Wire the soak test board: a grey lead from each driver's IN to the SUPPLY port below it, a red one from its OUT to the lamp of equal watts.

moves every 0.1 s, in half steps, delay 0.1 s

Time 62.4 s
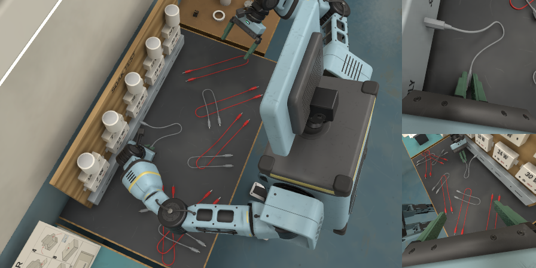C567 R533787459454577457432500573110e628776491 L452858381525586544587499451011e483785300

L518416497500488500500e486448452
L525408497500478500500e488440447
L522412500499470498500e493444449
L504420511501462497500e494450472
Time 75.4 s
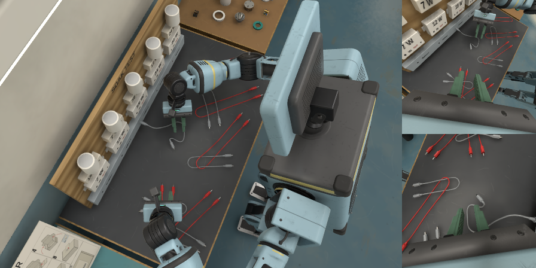C567 R479839393505586449400500491024e548802446 L474790318499578563600500502024e521758222

R475530480501492502500
R487516494501498502500
R496504500
hold
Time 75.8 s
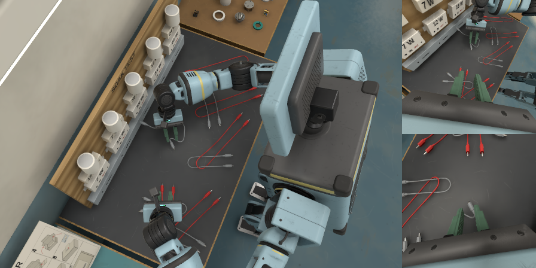C567 R473846388509587451402501482024e542799435 L474790318498578563600500503024e521758223

hold
R498514501519488505496
R496526500539474511500
R493528498544468513500
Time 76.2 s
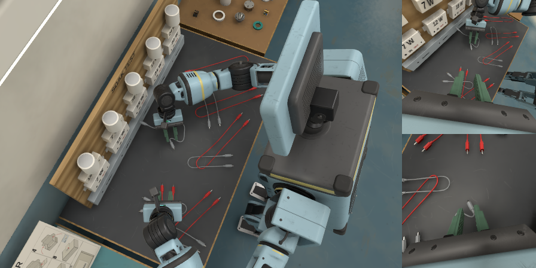C567 R472847388509590456402500479020e541798435 L474790318498578563600500503024e521758223

R494528500542470514500
R494528500533478513500
R497526497521486511500
R499526496511492506500
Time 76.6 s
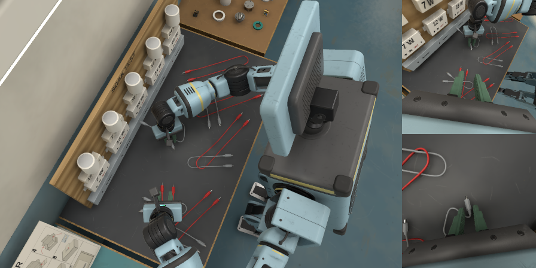C567 R471853387506599487409500459020e537795428 L474790318498578563600500503024e521758223

R500524496
R501516497
hold
hold
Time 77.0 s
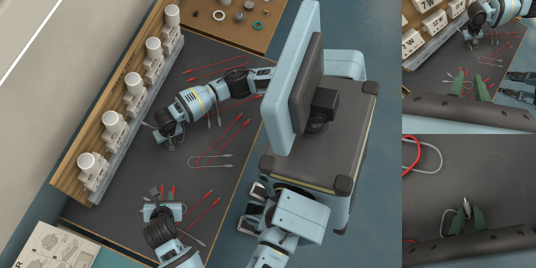C567 R471857387504600492410500456021e537796426 L474790318498578563600500503024e521757223

hold
R503506497499500498480
R501502497
R501502497498500501500
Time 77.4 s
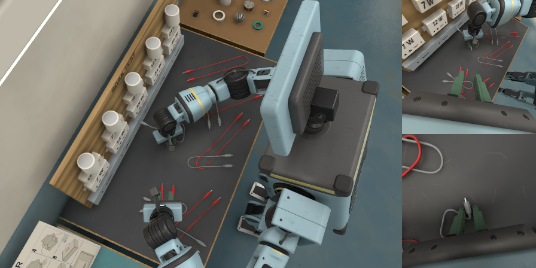C567 R471857387505600493410501456013e537796425 L474790318499578563600500503024e521758223

hold
hold
R499486496
R499466496498502501500
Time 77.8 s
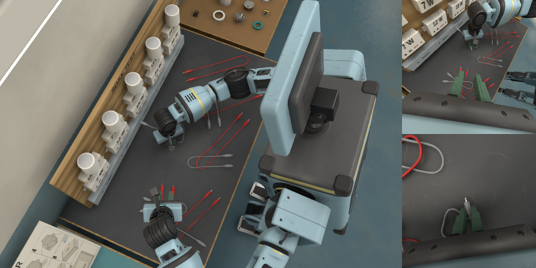C567 R471857387504600493410501456011e537796426 L474790318498578563600500503024e521758223

R496438501498510501500
R495416504500522500500
R493408505500538500500e488464520
R491414505499552498500e489466515
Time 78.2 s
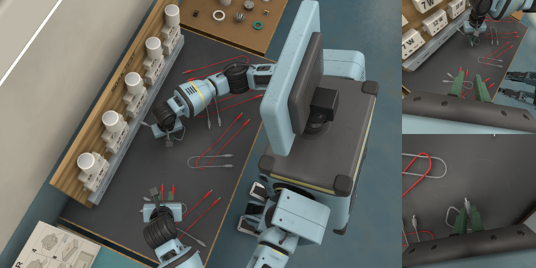C567 R470842387502600492406499467011e536792429 L474790318498578563600500503024e521758222

R488432507497560499500e493476509
R486450508496566500500e497486508
R486468508494568500500
R488484507492568501500
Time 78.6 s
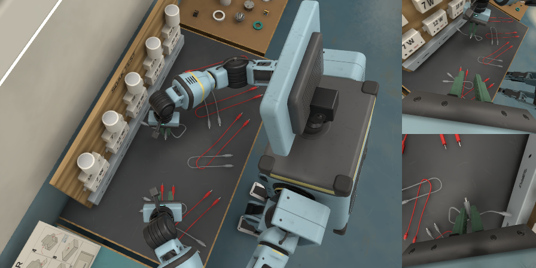C567 R467828389498599489401500513011e535787432 L474790318498578563600500503024e521758222

R488492507491566504500
R485494510491566505500
R483496511492568507500
R481496512492568507500
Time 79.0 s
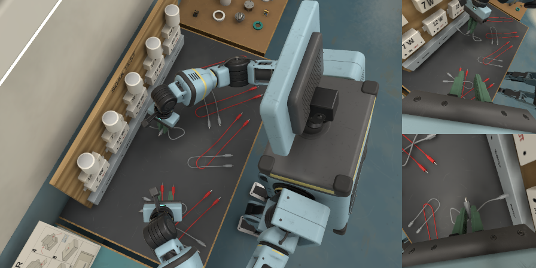C567 R464826391489598485420500560011e536789434 L474790318498578563600500503024e521758223

R479494512493566509500
R477494513493566509500
R478494515495568510500
R478494515497568510500
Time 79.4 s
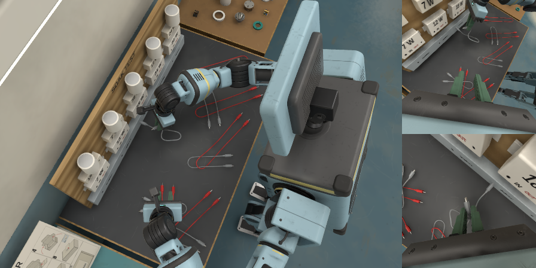C567 R460825394476596489460500591011e538793435 L474790318498578563600500503024e521758223

R475494518498568511500
R471494520500566511500e495496487
R468494523500564511500
R466494524502560510500
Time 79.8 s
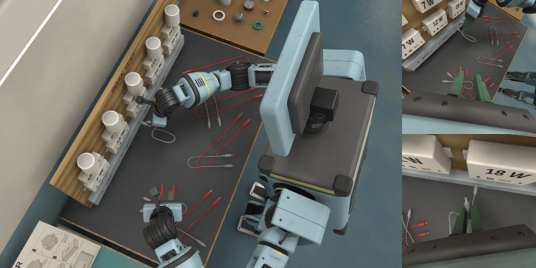C567 R454824398466594503510500600011e538794432 L474790318498578563600500503024e521758223

R473496519503546507500
R483496511502528506500
R492498507501514504500
hold
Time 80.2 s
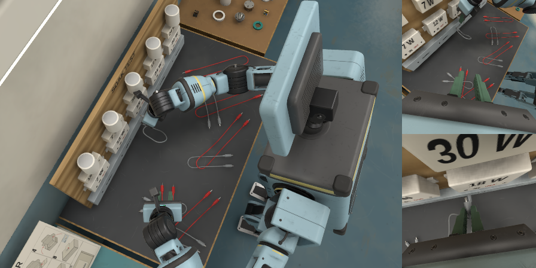C567 R449823401465592515539500592011e535791427 L474790318498578563600500503024e521758223

hold
hold
R491500505
R484500508499502498500
R482500509
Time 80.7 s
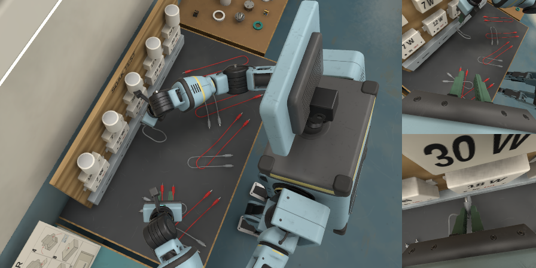C567 R448823402465592516539500592011e535791427 L474790318498578563600500503024e521758223

R484502508
R487500505
R489500504 L500500500
hold
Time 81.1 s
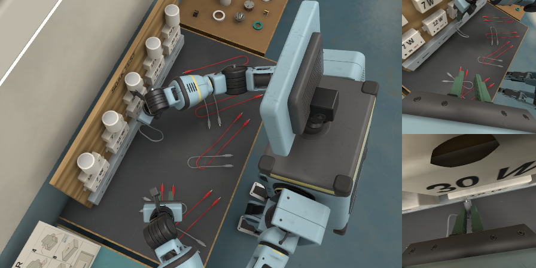C567 R446823403466593515540500592011e534788424 L474790318498578563600500503024e521758223

hold
hold
R483500507500500506500
R476498511
R475498512502498506500
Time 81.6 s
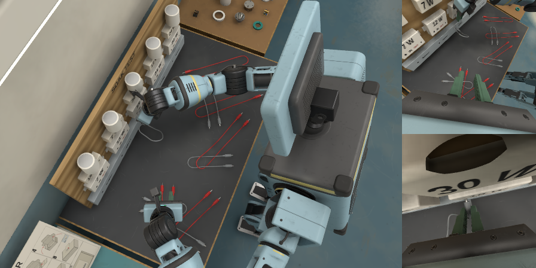C567 R445823403466593515540500591011e533788424 L474789318498578563600500503024e521758223

R480498510
R491500505502500506500
R500500500501500502500 L496502501
R502500499
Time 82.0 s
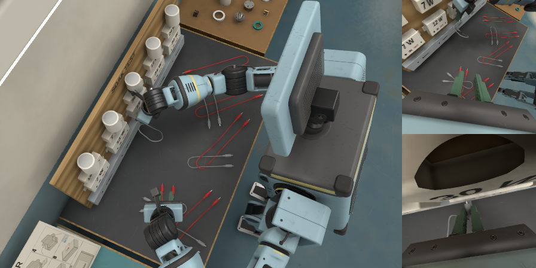C567 R445823404466593515540500592011e533787424 L474789318498578563600500503024e521758222

hold
hold
hold
hold
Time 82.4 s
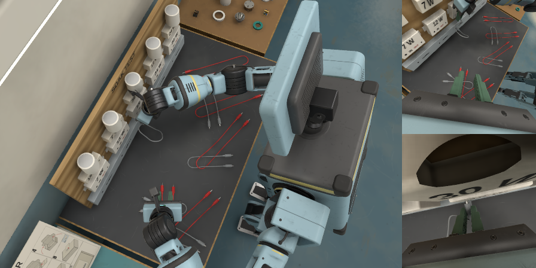C567 R445823404465593515540500592011e533788424 L474790318498578563600500503024e521758222

R506502498
R513504495
R524504491
R534506487
R547512482499496503500
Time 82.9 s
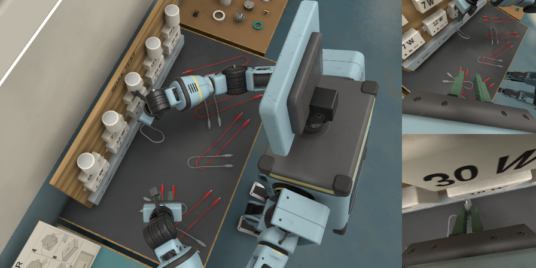C567 R447823403465592516540500592011e535790426 L474790318499578563600500503024e521758222

R562522478500492504500e533550536
R573536478502486506500e542556542
R574546480503480507500
R570556481504476509500
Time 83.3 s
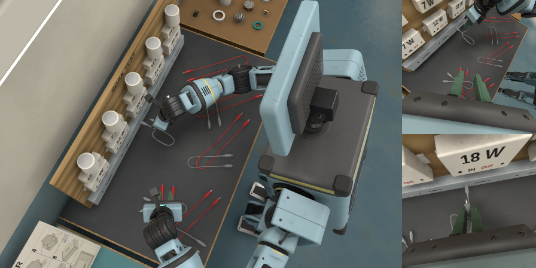C567 R460828399461591514534500594011e542800433 L474790318498578563600500503024e521758222

R564558484502476510500
R557562486501480508500
R543564490500486506500
R527552492501490504500
